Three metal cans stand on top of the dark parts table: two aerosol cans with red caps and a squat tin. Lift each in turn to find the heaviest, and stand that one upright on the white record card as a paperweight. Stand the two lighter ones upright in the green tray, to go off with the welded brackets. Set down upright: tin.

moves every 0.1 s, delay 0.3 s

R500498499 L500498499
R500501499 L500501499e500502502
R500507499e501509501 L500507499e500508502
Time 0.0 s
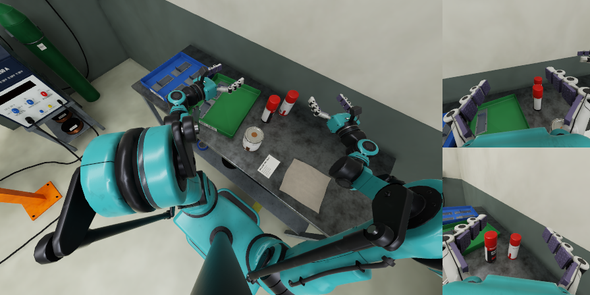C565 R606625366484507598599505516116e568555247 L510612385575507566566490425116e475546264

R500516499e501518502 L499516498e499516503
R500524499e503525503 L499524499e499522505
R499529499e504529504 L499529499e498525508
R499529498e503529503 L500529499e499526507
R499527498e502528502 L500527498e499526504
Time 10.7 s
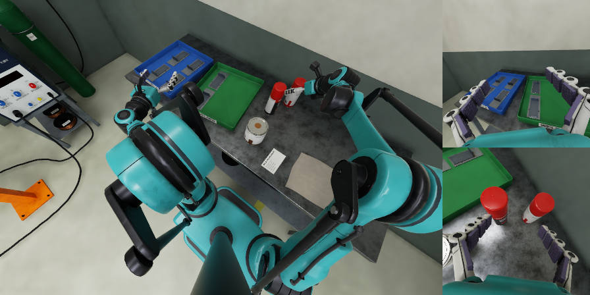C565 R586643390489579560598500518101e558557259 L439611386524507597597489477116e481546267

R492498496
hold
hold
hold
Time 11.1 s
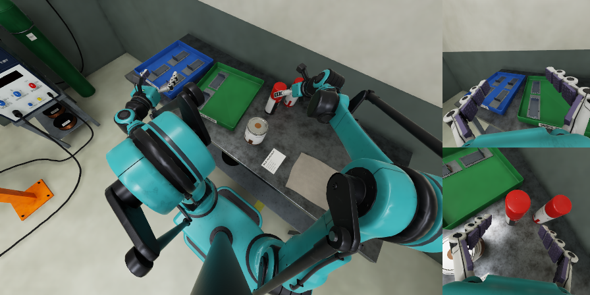C565 R577643388489580559598500518101e554555256 L440611386524507597597490477116e481546267

R499508506
R497519514
R494534525
R493543532
R492545534
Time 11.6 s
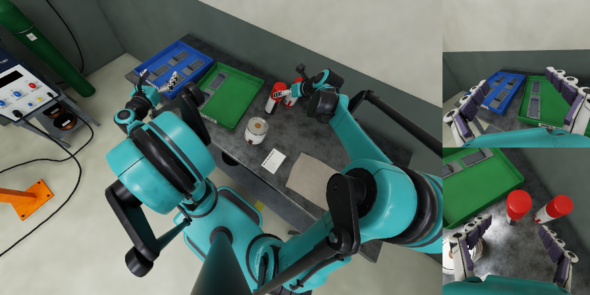C565 R577644389489580559598500518101e555556258 L440611386524507597597490477116e481546267

R493541531
R495531522
R496521515
R498510507
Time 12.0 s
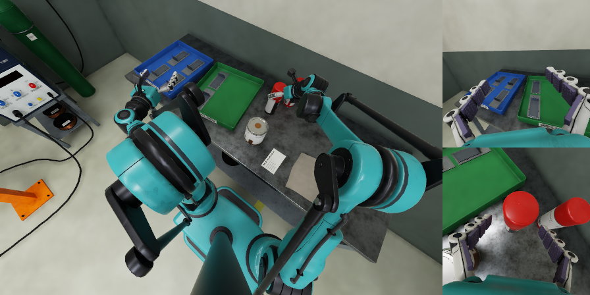C565 R574657398489580559598500518101e556563268 L440611386524507597597490477116e481546267

L500498498
R500499499
R500498498500500500460
R500498499500500500460
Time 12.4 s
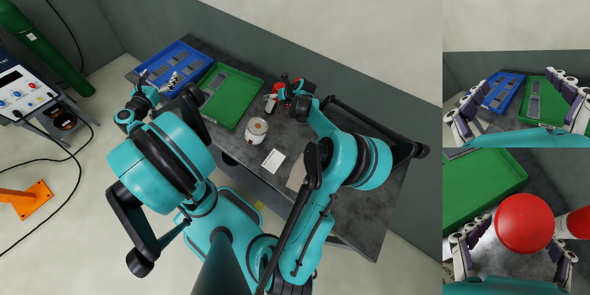C565 R573666405489580559598500518101e557570276 L440611385524507597597489477116e482546266

R500498499500500500460
R501498499500500500461
R500499498
hold
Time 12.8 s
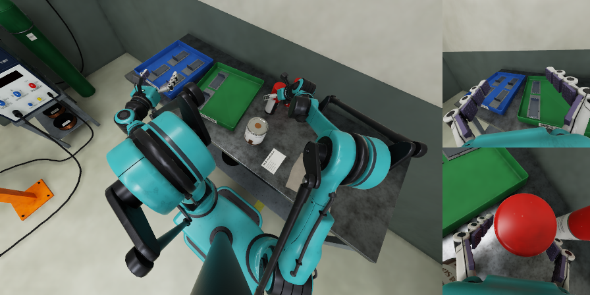C565 R573667405489580559598500518087e557570276 L440611386524507597597490477116e481546267

hold
hold
R500497499
R500487499
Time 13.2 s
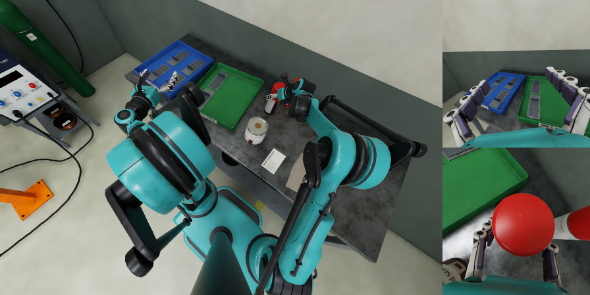C565 R573666405489580559598500518064e557570277 L440611386524507597597490477116e481546267

R500474499
R500464498
R500461497
R500472497
R500484498
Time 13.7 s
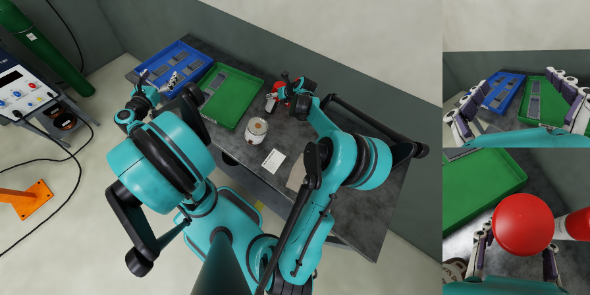C565 R573664405489580559598500518064e557569275 L440611385524507597597490477116e481546266

hold
hold
hold
hold
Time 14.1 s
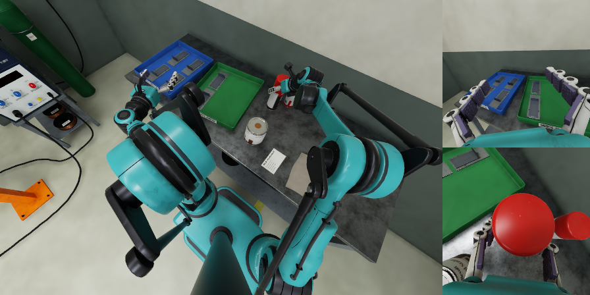C565 R573654405489580559598500518064e556566272 L440611385524507597597490477116e481546267

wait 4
R500507498
R500516498
R500525498
R501527499
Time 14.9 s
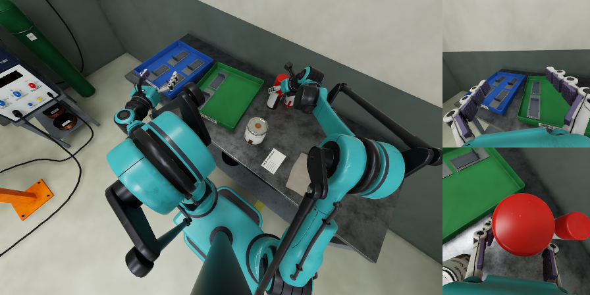C565 R573655405489580559598500518064e556566272 L440611385524507597597490477116e481546267

R501523498
R500516498
R500507498
hold
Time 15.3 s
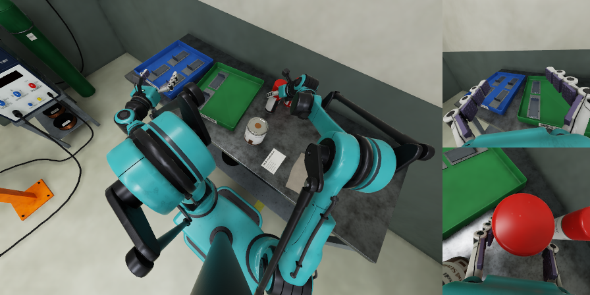C565 R573664405489580559598500518064e557569275 L440611385524507597597490477116e481546266

hold
hold
R500500499500500500540
R500500499500500500540
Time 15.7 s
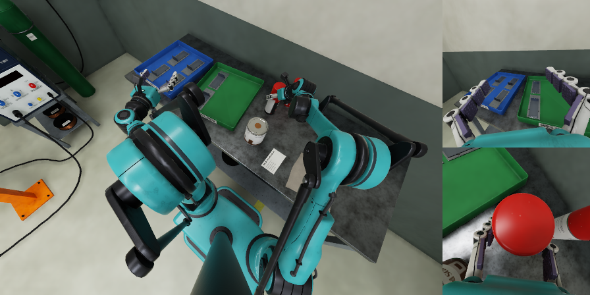C565 R573666405489580559598500518064e557570276 L440611386524507597597490477116e481546267

R500500499500500500540
R500499499500500500540
R500498498500500500530
hold
hold
